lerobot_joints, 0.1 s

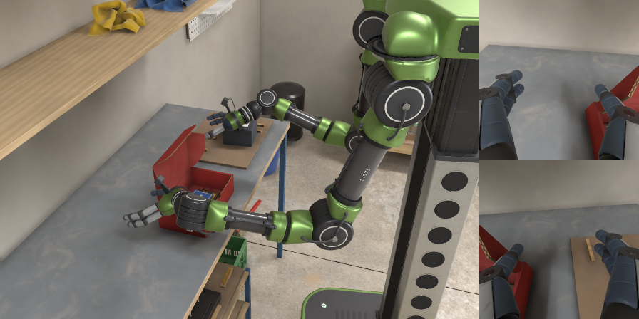R joints 15 -6 115 55 -61 51, 614 -264 174, 90 -13 -42, -14 -99 0, 111, tips 0 -65 145, 12 63 147, -12 63 147. L joints 10 11 94 65 -74 40, 703 181 173, 88 -22 -42, -25 -97 0, 112, tips 0 66 145, 12 -63 146, -12 -63 147. Torso joints 632. Base. Camera 265 1180 1026, 13 -82 -55, -99 -14 -2
{"right_j1.pos": 14.7, "right_j2.pos": -6.4, "right_j3.pos": 114.7, "right_j4.pos": 55.1, "right_j5.pos": -60.9, "right_j6.pos": 51.5, "right_grip.pos": 88, "right_thumb_x.pos": 0.0, "right_thumb_y.pos": -65.3, "right_thumb_z.pos": 144.8, "right_index_x.pos": 11.5, "right_index_y.pos": 63.1, "right_index_z.pos": 146.8, "right_middle_x.pos": -11.5, "right_middle_y.pos": 63.1, "right_middle_z.pos": 146.8, "left_j1.pos": 10.0, "left_j2.pos": 11.3, "left_j3.pos": 94.3, "left_j4.pos": 64.7, "left_j5.pos": -74.5, "left_j6.pos": 39.5, "left_grip.pos": 89, "left_thumb_x.pos": 0.0, "left_thumb_y.pos": 65.7, "left_thumb_z.pos": 144.9, "left_index_x.pos": 11.5, "left_index_y.pos": -63.2, "left_index_z.pos": 146.3, "left_middle_x.pos": -11.5, "left_middle_y.pos": -62.9, "left_middle_z.pos": 146.6, "t1.pos": 632.1, "forward.pos": 0.0, "left.pos": 0.0, "turn_left.pos": 0.0}

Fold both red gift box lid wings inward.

{"right_j1.pos": 11.5, "right_j2.pos": -8.4, "right_j3.pos": 116.5, "right_j4.pos": 53.1, "right_j5.pos": -58.3, "right_j6.pos": 53.2, "right_grip.pos": 91, "right_thumb_x.pos": 0.0, "right_thumb_y.pos": -68.6, "right_thumb_z.pos": 143.7, "right_index_x.pos": 11.5, "right_index_y.pos": 63.2, "right_index_z.pos": 146.7, "right_middle_x.pos": -11.5, "right_middle_y.pos": 63.2, "right_middle_z.pos": 146.7, "left_j1.pos": 8.6, "left_j2.pos": 8.7, "left_j3.pos": 97.5, "left_j4.pos": 64.2, "left_j5.pos": -74.0, "left_j6.pos": 40.6, "left_grip.pos": 92, "left_thumb_x.pos": 0.0, "left_thumb_y.pos": 70.3, "left_thumb_z.pos": 143.4, "left_index_x.pos": 11.5, "left_index_y.pos": -63.4, "left_index_z.pos": 146.1, "left_middle_x.pos": -11.5, "left_middle_y.pos": -63.2, "left_middle_z.pos": 146.5, "t1.pos": 632.1, "forward.pos": 0.0, "left.pos": 0.1, "turn_left.pos": 0.0}
